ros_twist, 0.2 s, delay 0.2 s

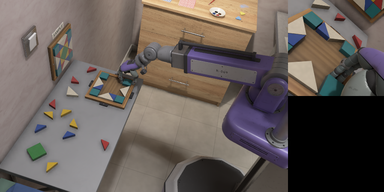R 640 96 27, -7 -1 -100, 96 27 -7, 39, tips 15 19 122, 24 73 123, 6 73 123, -8 27 65, -17 31 57. Base. Camera 115 1016 1071, 29 -62 -73, -84 -53 12

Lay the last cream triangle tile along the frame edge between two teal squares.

twist: {linear: {x: 0.000, y: 0.000, z: 0.000}, angular: {x: 0.00, y: 0.00, z: 0.00}}
gripper: {position: 0.048}
thumb: {thumb_x: 0.000, thumb_y: 0.008, thumb_z: 0.000}
index: {index_x: 0.000, index_y: 0.000, index_z: 0.000}
middle: {middle_x: 0.000, middle_y: 0.000, middle_z: 0.000}
ring: {ring_x: -0.005, ring_y: 0.010, ring_z: 0.025}
little: {little_x: -0.005, little_y: 0.005, little_z: 0.037}
cmd_vel: {linear: {x: 0.000, y: 0.000}, angular: {z: 0.00}}
